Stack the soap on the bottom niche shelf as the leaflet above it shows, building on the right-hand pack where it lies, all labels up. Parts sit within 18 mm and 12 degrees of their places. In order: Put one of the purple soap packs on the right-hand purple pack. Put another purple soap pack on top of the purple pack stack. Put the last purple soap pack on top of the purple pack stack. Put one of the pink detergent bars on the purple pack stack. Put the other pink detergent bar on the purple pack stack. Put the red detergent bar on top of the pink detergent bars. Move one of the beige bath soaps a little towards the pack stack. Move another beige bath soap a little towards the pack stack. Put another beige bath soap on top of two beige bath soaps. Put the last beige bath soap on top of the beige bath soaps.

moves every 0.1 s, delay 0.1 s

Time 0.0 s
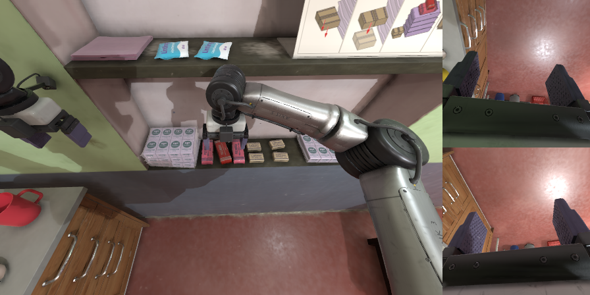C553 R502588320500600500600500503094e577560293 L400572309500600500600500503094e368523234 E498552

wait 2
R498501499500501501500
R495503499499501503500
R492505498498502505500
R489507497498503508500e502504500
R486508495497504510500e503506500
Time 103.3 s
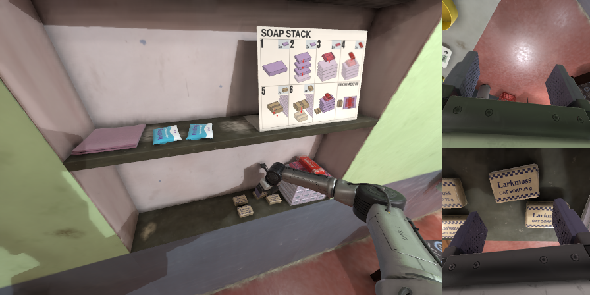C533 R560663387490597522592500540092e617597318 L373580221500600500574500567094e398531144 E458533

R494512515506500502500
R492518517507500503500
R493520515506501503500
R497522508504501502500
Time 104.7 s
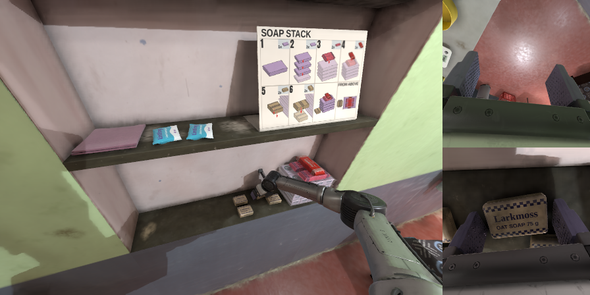C533 R557677394486594531592500539091e611606319 L373580221500600500574500567094e398531144 E458533

hold
hold
hold
hold
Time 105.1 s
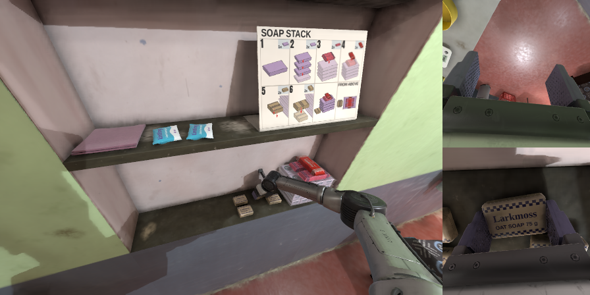C533 R557677394486594531592500539073e611606319 L373580221500600500574500567094e398531144 E458533

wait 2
R500488500
R503478501500501500500
R516476505500506500500
R529484508500511500500
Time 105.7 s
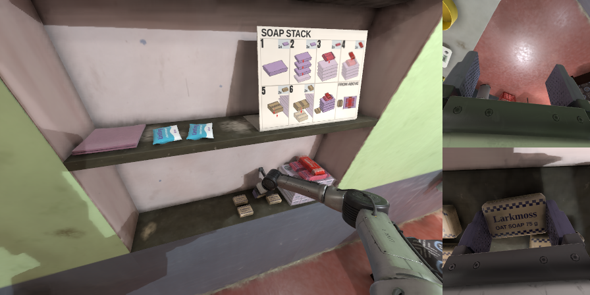C533 R558671394487594532592500538073e613603319 L373580221500600500574500567094e398531144 E458533

R535493508500512500500
R531499508500511500500
R518501505500507500500
R506500502
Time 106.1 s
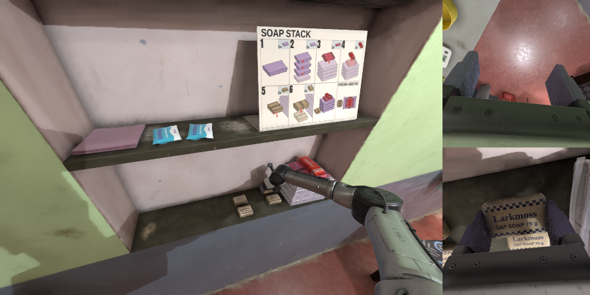C533 R571669398492594533597500523073e617599318 L373580221500600500574500567094e398531144 E458533

hold
hold
R500506500
R500513500
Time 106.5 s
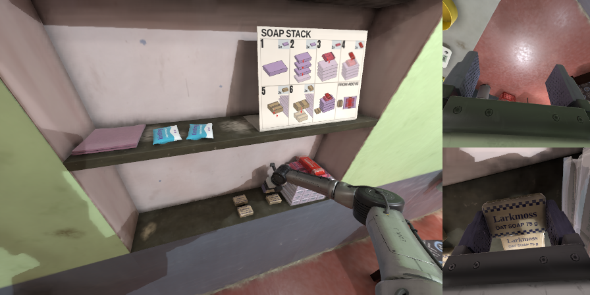C533 R571669398492594533598500522073e617599317 L373580221500600500574500567094e398531144 E458533

R500518500
R500517500
R500512500
R500507500500500500510
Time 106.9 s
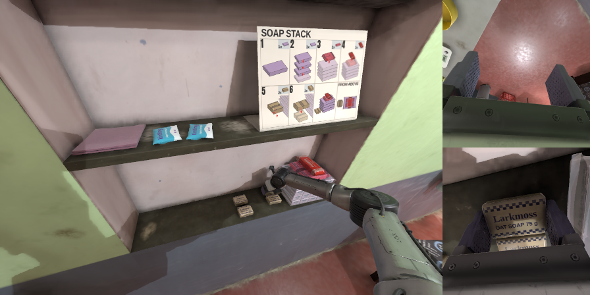C533 R571676398492594533598500522073e615603318 L373580221500600500574500567094e398531144 E458533

R500503500500500500509
hold
hold
hold
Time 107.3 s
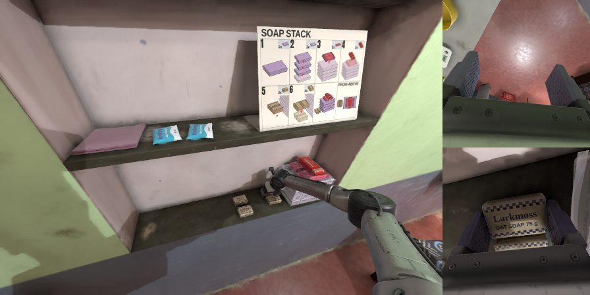C533 R571677398492594533598500522083e615603318 L373580221500600500574500567094e398531144 E458533

hold
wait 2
R501488496
R501477492
R497477491
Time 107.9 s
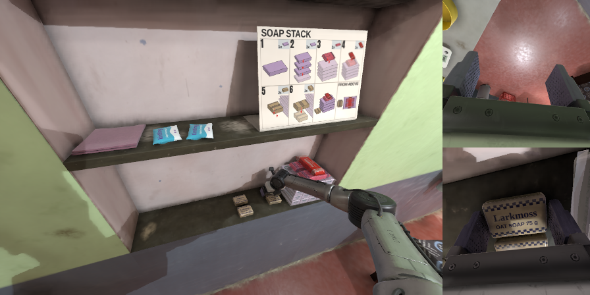C533 R571674397492594533598500522082e617600317 L373580221500600500574500567094e398531144 E458533

R488486491499500500500
R470491485497499499500
R455492479497498499510
R443492474496497499500e483511509
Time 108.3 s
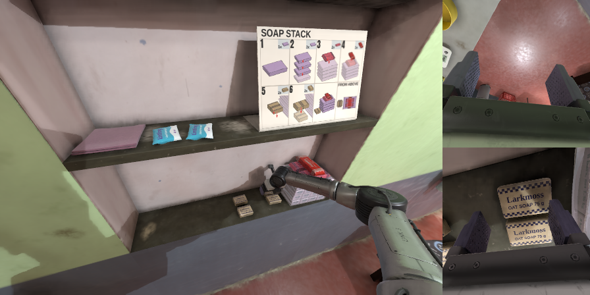C533 R563668392493595531597500523082e616600318 L373580221500600500574500567094e398531144 E458533

R439492472496497499500
R437491472496497499500
R442492473496497499500
R456494479496498499500
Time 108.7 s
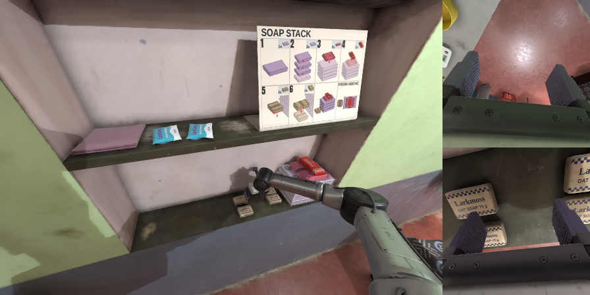C533 R539664380493596526596500527092e606606322 L373579221500600500574500567094e398530144 E458533

R472496487
R487498494
hold
R500500500
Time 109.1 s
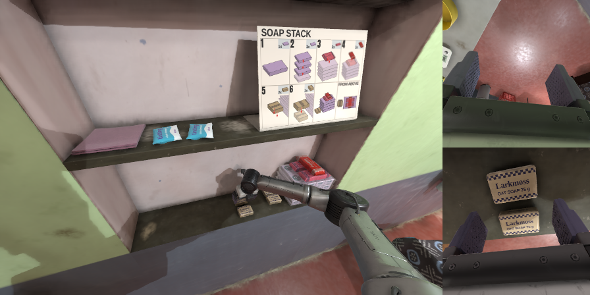C533 R528662375494597523596500528092e602609323 L373579221500600500574500567094e398530144 E458533

hold
hold
hold
R497506508503499501500
R495512516506499502500
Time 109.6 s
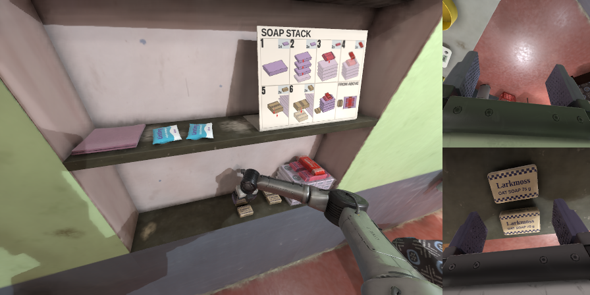C533 R528663377493597525596500528092e601609323 L373579221500600500574500567094e398531144 E458533

R494518518507499502500
R495520516506499502500
R497522510504499501500
R499521504502500501500
